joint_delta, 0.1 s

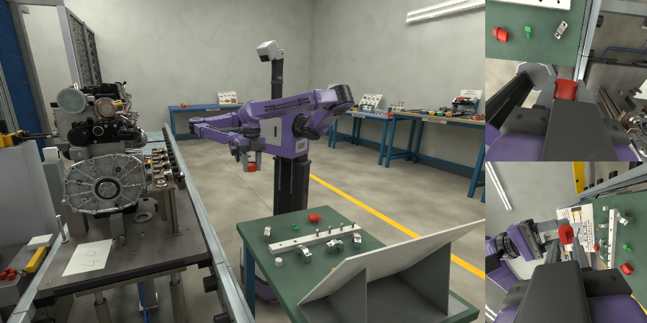R joints 87 23 84 115 -7 38 -14, 464 179 277, 50 85 -16, -8 -14 -99, 26. L joints 139 46 47 101 91 97 -109, 499 244 267, 0 0 -100, 87 -50 0, 41. Torso joints 668. Base. Camera 1169 886 587, -66 -69 -30, -72 70 -2

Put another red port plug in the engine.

R499495500494500499500500 L500500500500500500500490 B500500500
